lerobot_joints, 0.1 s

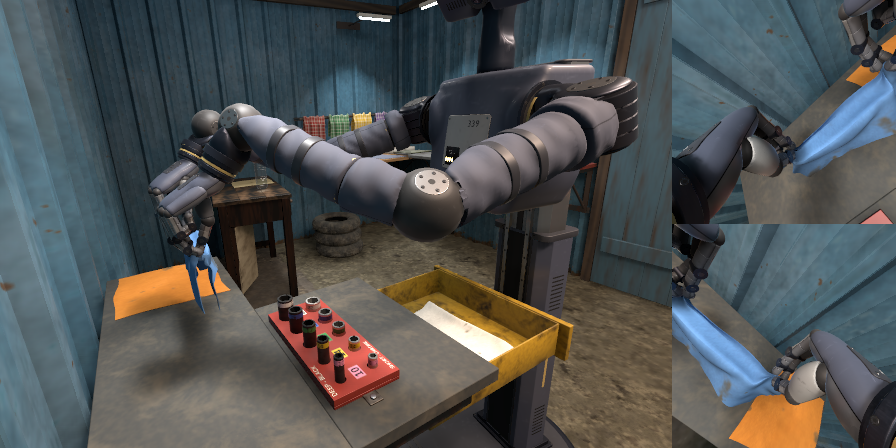R joints 67 27 -43 72 50 -78 10, 707 -189 1003, 1 0 -100, 95 31 1, 0, tips 17 33 123, 23 48 124, 7 45 124, -10 43 56, -22 41 51. L joints 72 5 -56 70 32 -86 46, 679 -7 1002, 0 0 -100, -100 5 0, 0, tips 18 -38 124, 23 -50 126, 5 -38 120, -10 -43 56, -22 -42 51. Torso joints 682. Base. Camera 656 609 1207, -35 -89 -29, -93 38 -5
{"right_j1.pos": 67.1, "right_j2.pos": 26.8, "right_j3.pos": -43.5, "right_j4.pos": 72.1, "right_j5.pos": 49.7, "right_j6.pos": -77.7, "right_j7.pos": 10.4, "right_grip.pos": 0, "right_thumb_x.pos": 17.1, "right_thumb_y.pos": 33.4, "right_thumb_z.pos": 123.5, "right_index_x.pos": 23.3, "right_index_y.pos": 48.2, "right_index_z.pos": 124.1, "right_middle_x.pos": 7.0, "right_middle_y.pos": 44.5, "right_middle_z.pos": 124.4, "right_ring_x.pos": -10.0, "right_ring_y.pos": 43.4, "right_ring_z.pos": 55.6, "right_little_x.pos": -21.7, "right_little_y.pos": 41.5, "right_little_z.pos": 50.9, "left_j1.pos": 71.9, "left_j2.pos": 5.2, "left_j3.pos": -56.1, "left_j4.pos": 70.0, "left_j5.pos": 32.3, "left_j6.pos": -86.3, "left_j7.pos": 45.9, "left_grip.pos": 0, "left_thumb_x.pos": 17.7, "left_thumb_y.pos": -38.0, "left_thumb_z.pos": 123.5, "left_index_x.pos": 23.2, "left_index_y.pos": -50.0, "left_index_z.pos": 125.5, "left_middle_x.pos": 5.0, "left_middle_y.pos": -38.0, "left_middle_z.pos": 120.5, "left_ring_x.pos": -9.8, "left_ring_y.pos": -43.5, "left_ring_z.pos": 55.5, "left_little_x.pos": -21.7, "left_little_y.pos": -41.6, "left_little_z.pos": 50.8, "t1.pos": 682.3, "forward.pos": 0.0, "left.pos": 0.0, "turn_left.pos": 0.0}

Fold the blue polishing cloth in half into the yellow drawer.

{"right_j1.pos": 67.1, "right_j2.pos": 26.8, "right_j3.pos": -43.5, "right_j4.pos": 72.1, "right_j5.pos": 49.7, "right_j6.pos": -77.7, "right_j7.pos": 10.4, "right_grip.pos": 0, "right_thumb_x.pos": 16.9, "right_thumb_y.pos": 50.4, "right_thumb_z.pos": 117.1, "right_index_x.pos": 21.6, "right_index_y.pos": 42.1, "right_index_z.pos": 120.8, "right_middle_x.pos": 4.8, "right_middle_y.pos": 37.3, "right_middle_z.pos": 120.4, "right_ring_x.pos": -10.2, "right_ring_y.pos": 43.7, "right_ring_z.pos": 55.3, "right_little_x.pos": -21.3, "right_little_y.pos": 41.5, "right_little_z.pos": 50.9, "left_j1.pos": 71.9, "left_j2.pos": 5.2, "left_j3.pos": -56.1, "left_j4.pos": 70.1, "left_j5.pos": 32.3, "left_j6.pos": -86.3, "left_j7.pos": 45.9, "left_grip.pos": 0, "left_thumb_x.pos": 17.6, "left_thumb_y.pos": -56.0, "left_thumb_z.pos": 116.5, "left_index_x.pos": 19.8, "left_index_y.pos": -37.5, "left_index_z.pos": 120.6, "left_middle_x.pos": 5.0, "left_middle_y.pos": -37.0, "left_middle_z.pos": 119.4, "left_ring_x.pos": -10.1, "left_ring_y.pos": -43.1, "left_ring_z.pos": 55.6, "left_little_x.pos": -21.0, "left_little_y.pos": -40.8, "left_little_z.pos": 51.3, "t1.pos": 682.3, "forward.pos": 0.0, "left.pos": 0.0, "turn_left.pos": 0.0}
